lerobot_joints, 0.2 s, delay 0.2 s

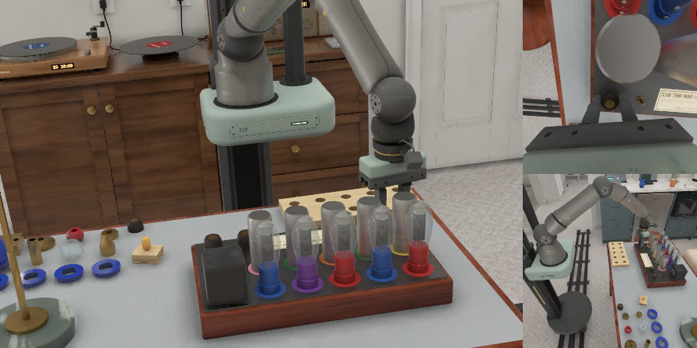R joints -17 53 1 76 -1 51 8, 641 186 72, 0 0 -100, 17 -98 0, 32. Torso joints 509. Base. Camera 1767 -186 675, -91 11 -39, 15 99 -7
{"j1.pos": -16.9, "j2.pos": 53.4, "j3.pos": 0.7, "j4.pos": 76.1, "j5.pos": -0.8, "j6.pos": 50.6, "j7.pos": 7.8, "grip.pos": 29, "t1.pos": 509.1, "forward.pos": 0.0, "left.pos": 0.0, "turn_left.pos": 0.0}

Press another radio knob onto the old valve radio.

{"j1.pos": -16.9, "j2.pos": 55.3, "j3.pos": 0.7, "j4.pos": 75.6, "j5.pos": -0.8, "j6.pos": 49.3, "j7.pos": 7.8, "grip.pos": 21, "t1.pos": 508.5, "forward.pos": 0.0, "left.pos": 0.2, "turn_left.pos": 0.0}
